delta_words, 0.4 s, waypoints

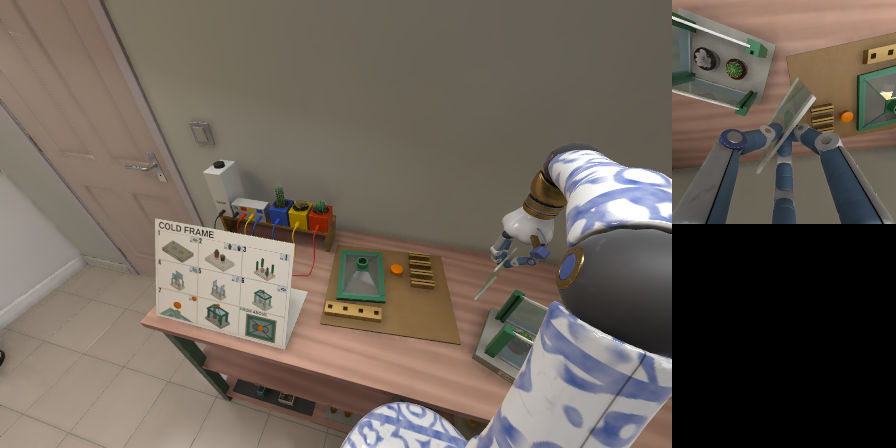R 402 448 400, -3 100 1, -64 -3 77, 0, tips 0 -10 145, 4 4 145, -6 4 145. Base. Camera 723, 0 64 77, 100 0 0

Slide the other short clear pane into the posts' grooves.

R right 44 up 13 near 52 ccw 11 open 34t500526482i470481470m530482472 B500500500
